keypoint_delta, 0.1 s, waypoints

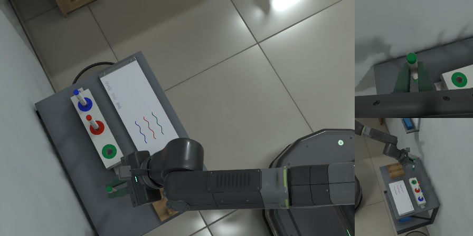R -141 1051 81, -70 68 -20, -27 0 96, 11. Base. Camera 1181, 0 97 23, 100 0 0

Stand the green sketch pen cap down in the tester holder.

R488483554492500526502500505 B500501500
